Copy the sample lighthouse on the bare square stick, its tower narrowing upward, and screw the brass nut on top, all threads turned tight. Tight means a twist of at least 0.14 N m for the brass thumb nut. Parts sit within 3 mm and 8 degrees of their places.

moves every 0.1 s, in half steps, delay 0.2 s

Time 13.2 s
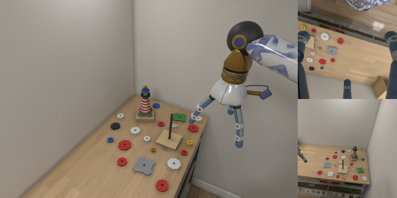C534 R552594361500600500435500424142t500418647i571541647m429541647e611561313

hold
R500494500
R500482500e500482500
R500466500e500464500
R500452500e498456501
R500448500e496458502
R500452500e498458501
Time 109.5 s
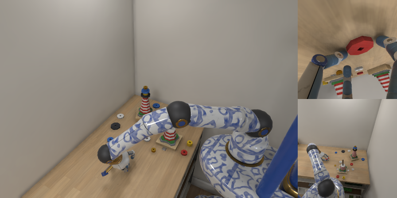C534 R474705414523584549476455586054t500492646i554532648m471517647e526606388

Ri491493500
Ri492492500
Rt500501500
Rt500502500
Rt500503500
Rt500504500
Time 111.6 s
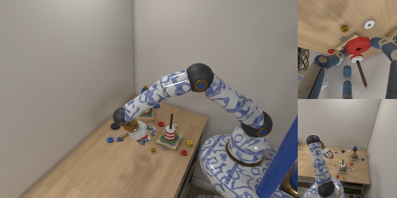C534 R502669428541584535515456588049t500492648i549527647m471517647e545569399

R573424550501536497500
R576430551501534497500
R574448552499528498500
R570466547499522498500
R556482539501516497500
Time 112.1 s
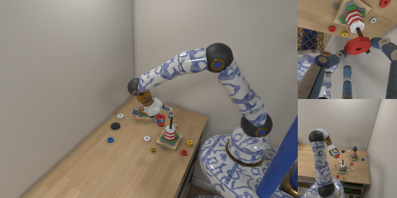C534 R522650440550584520543456579049t500492648i549527647m471517647e559556406

R540494529501510497500
R521500514
hold
R500498500
hold
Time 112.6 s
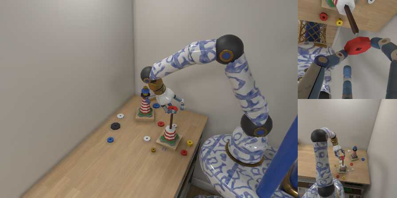C534 R533646448553584514550456575049t500492648i549527647m471517647e564554408

R499502503
R497512508498506496500
R494522514497510495500
R495524512498508496500
R499518503
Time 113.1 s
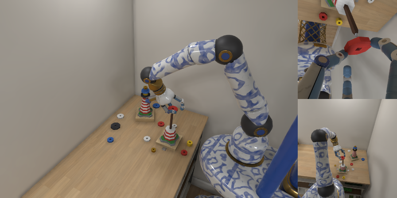C534 R533648449555583512551455573049t500492648i549527647m471517647e560556410

R502516499
R500520500
R500522500
R500524500
R500538500
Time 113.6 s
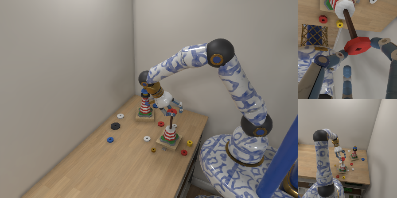C534 R533654450556582510553455572049t500492648i549527647m471517647e557558411

R500558500
R500580500
R500592500
R498578501
R500556500
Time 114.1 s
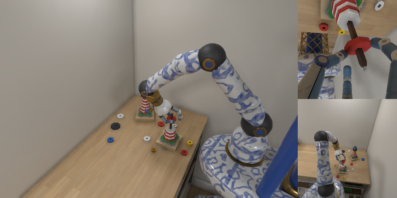C534 R533670450556582510552455572049t500492648i549527647m471517647e549566412

R500530500
hold
hold
hold
Rt500499498i507504500
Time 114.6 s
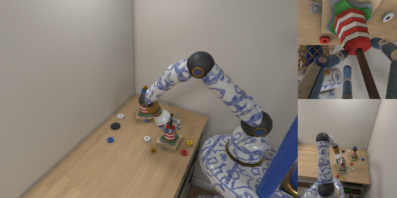C534 R533680450556582510553455572049t500492648i549527647m471517647e545570413

Rt500496499i510506499
Rt500496499i510506499
Rt500498498i507504499
Rt500502498i501501500
Rt500504499i498499501
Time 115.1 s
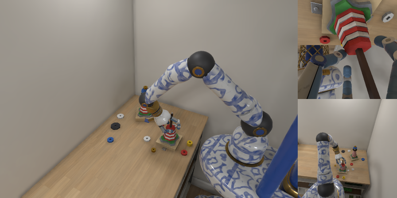C534 R533680450556582510553455572058t500489647i558532646m471517647e545570413

Rt500506500
Rt500507499
Rt500507499
Rt500506499
Rt500504500
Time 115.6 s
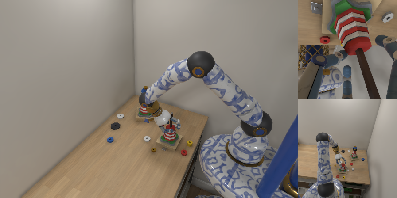C534 R532680449556582510553455572055t500493646i557532647m471517647e545570413

Rt500502499
Rt500500499
R501498502t500497498
R492486493t500497498
R480472483t500497498
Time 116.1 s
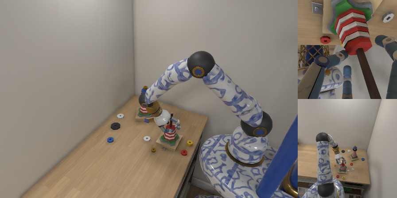C534 R532680449556582510553455572055t500493647i557532647m471517647e545570413

R468464481500494500500t500499500
R455464487500484500500t500501501
R438474507500472500500t500502501i499501499
R423488531500458500500
R418502551500446500500
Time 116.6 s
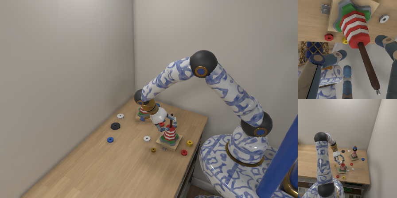C534 R524672447554583515547456577056t500491646i557532647m471517647e545569410

R422512563501438502500
R429518568501432502500
R436522572501430502500
R439524574502432504500e497510524
R442526575499432503500
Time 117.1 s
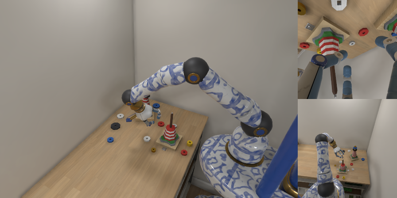C534 R502674462539583541500456590055t500492646i556533646m471517647e540576412

R443528577499430503500
R443530577500430504500
R442532580499430503500
R439534583499432503500
R437540587499432503500
